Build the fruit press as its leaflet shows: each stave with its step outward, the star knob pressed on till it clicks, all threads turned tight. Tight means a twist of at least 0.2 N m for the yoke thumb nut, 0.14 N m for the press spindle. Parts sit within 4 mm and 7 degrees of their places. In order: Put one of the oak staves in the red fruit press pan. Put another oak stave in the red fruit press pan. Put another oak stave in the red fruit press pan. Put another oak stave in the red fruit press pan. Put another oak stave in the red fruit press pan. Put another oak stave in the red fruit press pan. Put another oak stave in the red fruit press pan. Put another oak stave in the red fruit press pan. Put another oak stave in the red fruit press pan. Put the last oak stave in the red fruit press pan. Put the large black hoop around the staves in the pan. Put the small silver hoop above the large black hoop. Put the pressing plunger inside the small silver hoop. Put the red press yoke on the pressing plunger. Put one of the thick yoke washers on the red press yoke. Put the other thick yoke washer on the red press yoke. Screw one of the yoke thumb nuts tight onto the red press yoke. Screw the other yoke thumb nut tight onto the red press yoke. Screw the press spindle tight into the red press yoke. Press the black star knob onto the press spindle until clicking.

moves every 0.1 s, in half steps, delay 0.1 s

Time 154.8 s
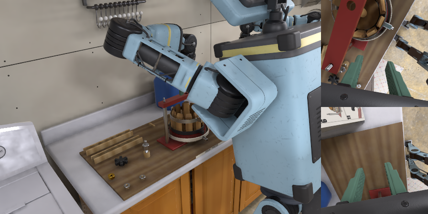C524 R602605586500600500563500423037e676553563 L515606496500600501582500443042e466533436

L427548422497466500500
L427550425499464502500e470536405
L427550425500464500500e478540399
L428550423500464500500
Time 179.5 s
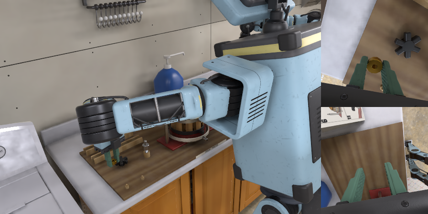C524 R602605586500600500563500423037e676552563 L446645458500600501561499579026e459567386

L553402552498488499500
L556406555498488499500e490464538
L558408556500488500500
L559410557500486500500
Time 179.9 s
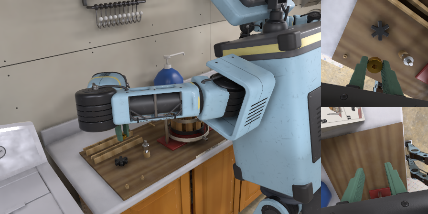C524 R602605586500600500563500423037e676552563 L458625470499600500554500584026e457560393

L561410558500486497500
L563412560500488497500
L563414560500488500500e502450568
L564416561500488500500e508444570
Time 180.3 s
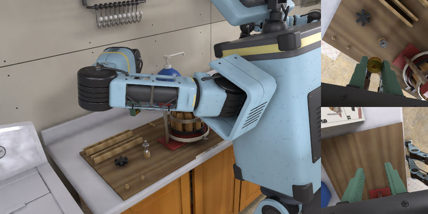C524 R602605586500600500563500423037e676552563 L471605482500600500545500589026e457551407

L566418562501488498500e515444575
L569424565501490498500
L570438566500494500500
L569458567500496500500
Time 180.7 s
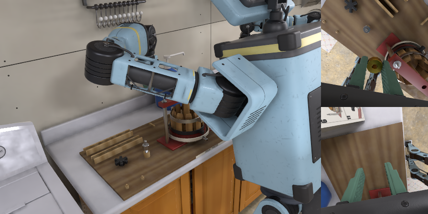C524 R602605586500600500563500423037e676552563 L483591494500600500539500592026e459542419

L559500557
L543534542
L523542523
L507530508
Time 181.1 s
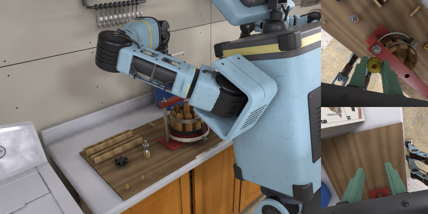C524 R602605586500600500563500423037e676552563 L495593506499600500538501593026e464539436

L500518500
hold
hold
hold
L500512500
